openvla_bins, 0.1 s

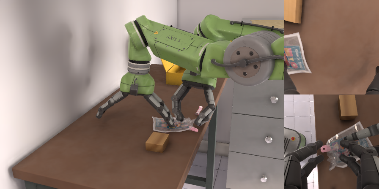R 132 67 845, -24 97 -6, -91 -21 37, 35, tips 18 -25 146, 18 26 147, -18 26 146, -18 -26 146. L -20 79 873, -7 94 33, -99 -11 10, 126, tips 18 101 127, 18 -103 128, -18 -101 130, -18 102 129. Base. Camera 1175, -3 -94 -35

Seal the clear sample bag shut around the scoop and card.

129 128 128 128 128 128 54 128 128 128 128 128 128 128 128 128 128 128 128 128 128 128 128 128 128 255 128 128 128 128 128 128 128 128 128 128 128 128 128 128 128
